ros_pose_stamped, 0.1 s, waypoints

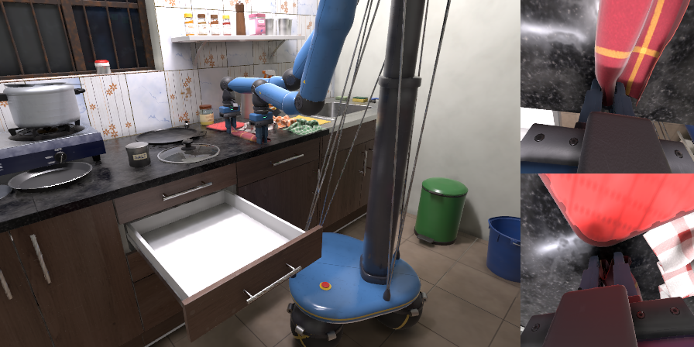R 597 -258 813, -1 0 -100, -66 -76 0, 20. L 396 -95 813, 0 0 -100, -62 -78 -1, 18. Base. Camera 61 1174 1182, 25 -90 -37, -97 -25 -4
right_pose: {position: {x: 0.5975, y: -0.2579, z: 0.8131}, orientation: {x: 0.937, y: -0.350, z: -0.003, w: 0.001}}
right_gripper: {position: 0.0195}
left_pose: {position: {x: 0.3964, y: -0.0947, z: 0.8132}, orientation: {x: -0.944, y: 0.330, z: -0.002, w: 0.003}}
left_gripper: {position: 0.0177}
base: {forward: 0.0000, left: 0.0000, turn_left: 0.000}

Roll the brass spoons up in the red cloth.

right_pose: {position: {x: 0.5978, y: -0.2580, z: 0.8114}, orientation: {x: 0.938, y: -0.347, z: 0.000, w: -0.002}}
right_gripper: {position: 0.0193}
left_pose: {position: {x: 0.3967, y: -0.0941, z: 0.8115}, orientation: {x: -0.942, y: 0.334, z: 0.001, w: 0.001}}
left_gripper: {position: 0.0176}
base: {forward: 0.0002, left: 0.0001, turn_left: 0.000}
